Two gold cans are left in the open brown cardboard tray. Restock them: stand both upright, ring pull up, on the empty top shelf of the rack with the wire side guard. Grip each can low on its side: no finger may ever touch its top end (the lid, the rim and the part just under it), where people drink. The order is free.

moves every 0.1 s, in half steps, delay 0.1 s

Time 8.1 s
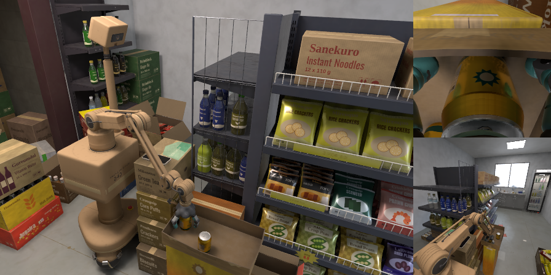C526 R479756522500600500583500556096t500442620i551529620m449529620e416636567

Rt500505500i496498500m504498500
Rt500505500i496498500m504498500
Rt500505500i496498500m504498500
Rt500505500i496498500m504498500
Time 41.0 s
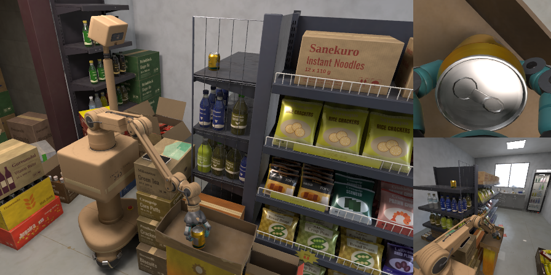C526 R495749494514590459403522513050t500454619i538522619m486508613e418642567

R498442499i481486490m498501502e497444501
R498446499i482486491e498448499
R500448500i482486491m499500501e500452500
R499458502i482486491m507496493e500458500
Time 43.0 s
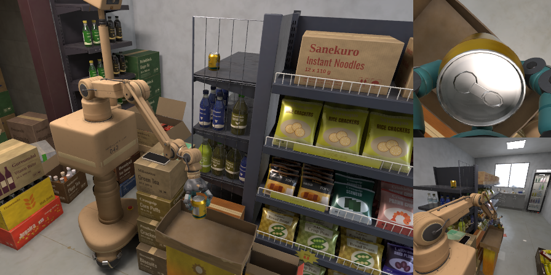C526 R495701494515590459403522513050t500454619i538522619m486508613e418593567

R500458500i482485491e500458500
R498454499i482485491e500456500
R499454502i482485491e500456500
R499462502i482485491e500462500
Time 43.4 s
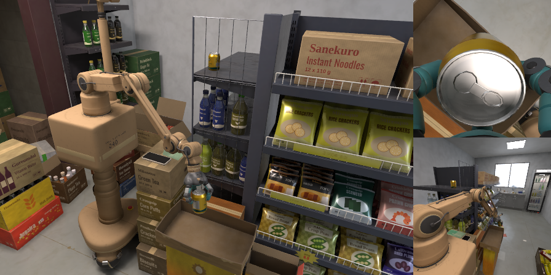C526 R495692494515590459403522513050t500454619i538522619m486508613e418585567

R499464502i482485491e500464500
R498466499i482485491m502499499e501466498
R498474499i482485491e501474498
R499482502i482485491e500482500
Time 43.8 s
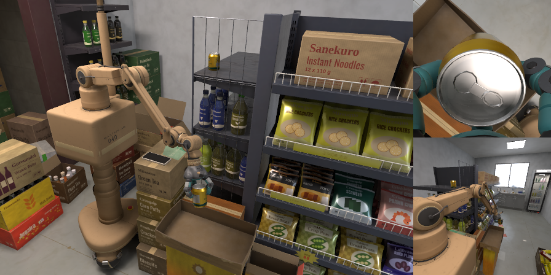C526 R495685494515590459403522513050t500454619i538522619m486508613e418577567

R499488502i482485491
Ri482485491
Ri483484491
Ri483484491m501499499
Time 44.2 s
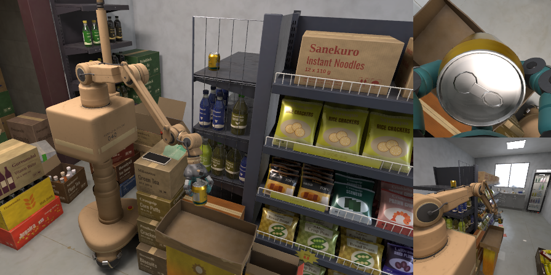C526 R495683494515590459403522513050t500454619i538522619m486508613e418575567

Ri483484491m501499499
Ri483484491m501499499
R496474505500500500500i483484491m501499499
R490446511i483484491m501499499
R483424524502498501500i483484491m501499499
R476410536502496501500i483484491m501499499
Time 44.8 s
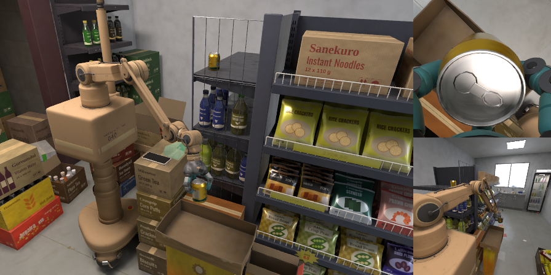C526 R494677495514590459403522513050t500454619i538522619m486508613e417569567

R472408547502494501500i483484491m501499499
R470412557502492501500i483484490m501499499
R469420567502490501500i483484490
R467428577502488501500i483484491
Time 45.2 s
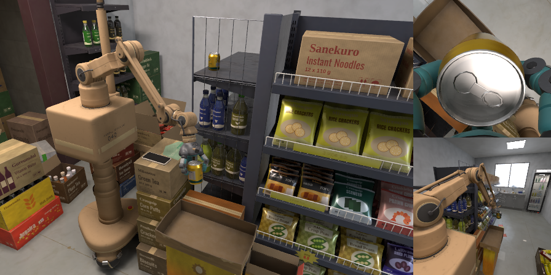C526 R488659505516591461403521509050t500454619i538522619m486508613e412548573

R466438586502486501500i483484491
R465446589501484503500i483484491m500499500
R465452594501484503500i483484491m500499500
R465456596502484501500i483484491m500499500
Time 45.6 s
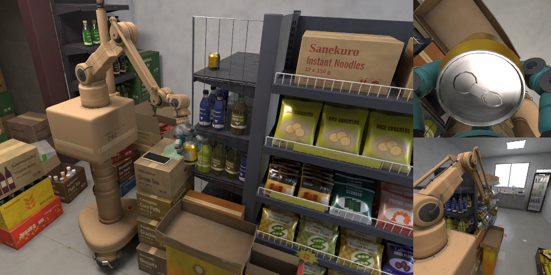C526 R481645523519591464402520499050t500454619i538522619m486508613e405530583

R464458598502484501500i483484491m500499500
R465460596500484500500i483484491m500499500
R467460596500484500500i483484491m500499499
R467458596502482501500i483484491m501499499
